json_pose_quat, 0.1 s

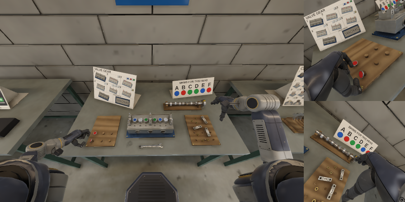R 467 -389 248, 0 0 -100, 100 0 0, 96, tips 15 -12 123, 21 106 124, 4 106 125, -13 107 122, -28 104 102. L 368 445 41, 8 -34 -94, -94 28 -19, 20, tips 17 -23 106, 17 -72 108, 7 -43 74, -10 -40 67, -21 -39 59. Base. Head 0 49. Camera 110 1 742, 66 0 -75, 0 -100 0
{"right": {"position": [0.467, -0.389, 0.248], "rotation": [0.001, 0.707, 0.707, 0.001], "gripper": 0.096, "thumb": [0.015, -0.012, 0.123], "index": [0.021, 0.106, 0.124], "middle": [0.004, 0.106, 0.125], "ring": [-0.013, 0.107, 0.122], "little": [-0.028, 0.104, 0.102]}, "left": {"position": [0.368, 0.445, 0.041], "rotation": [0.068, 0.576, -0.798, 0.167], "gripper": 0.020, "thumb": [0.017, -0.023, 0.106], "index": [0.017, -0.072, 0.108], "middle": [0.007, -0.043, 0.074], "ring": [-0.010, -0.040, 0.067], "little": [-0.021, -0.039, 0.059]}, "base": [0.000, 0.000, 0.000], "head": [0.001, 0.851]}

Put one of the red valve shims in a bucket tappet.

{"left": {"position": [0.369, 0.442, 0.034], "rotation": [0.066, 0.576, -0.798, 0.164], "ring": [-0.010, -0.040, 0.066], "little": [-0.021, -0.039, 0.060]}}
